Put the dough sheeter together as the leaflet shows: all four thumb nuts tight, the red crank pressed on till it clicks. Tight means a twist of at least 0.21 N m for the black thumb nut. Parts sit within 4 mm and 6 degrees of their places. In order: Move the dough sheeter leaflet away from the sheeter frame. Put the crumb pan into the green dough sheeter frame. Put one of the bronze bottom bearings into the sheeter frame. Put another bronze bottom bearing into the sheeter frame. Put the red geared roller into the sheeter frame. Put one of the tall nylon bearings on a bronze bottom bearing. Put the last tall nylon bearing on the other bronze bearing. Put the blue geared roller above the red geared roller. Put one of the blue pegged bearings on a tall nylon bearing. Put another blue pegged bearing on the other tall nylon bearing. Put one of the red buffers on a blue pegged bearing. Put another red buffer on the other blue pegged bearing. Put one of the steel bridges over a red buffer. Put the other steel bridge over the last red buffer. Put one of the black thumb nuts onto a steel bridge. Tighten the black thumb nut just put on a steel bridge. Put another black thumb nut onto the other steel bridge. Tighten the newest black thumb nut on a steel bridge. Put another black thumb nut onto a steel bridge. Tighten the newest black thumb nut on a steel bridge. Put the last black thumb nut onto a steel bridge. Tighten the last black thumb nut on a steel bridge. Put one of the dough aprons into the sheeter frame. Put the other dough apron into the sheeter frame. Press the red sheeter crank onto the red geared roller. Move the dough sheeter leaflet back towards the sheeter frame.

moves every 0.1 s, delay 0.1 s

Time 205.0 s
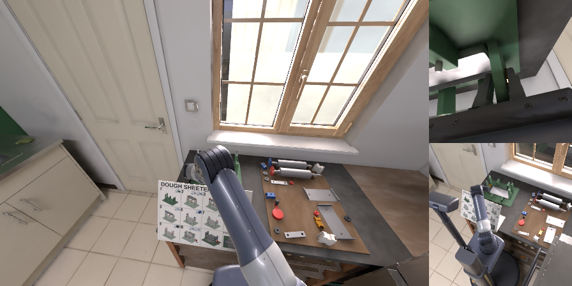C538 R476682413504575566400500505025e504575325

hold
hold
R501499500500500500510
hold
hold
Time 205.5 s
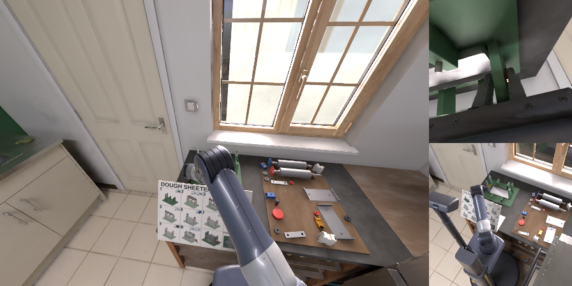C538 R476682413504575566400500505034e504575325

hold
hold
hold
R501497497
R501494495
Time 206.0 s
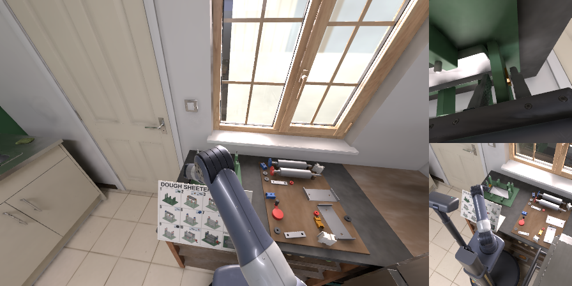C538 R476682412504575566400500505035e504575325

R500489491
R499483485
R500477482
R500470481
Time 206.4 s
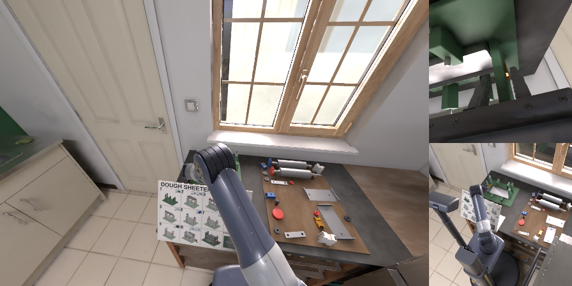C538 R476675407504575566400500505035e505568320

R500461484
R500453488
R501445493
R503441498500501500500
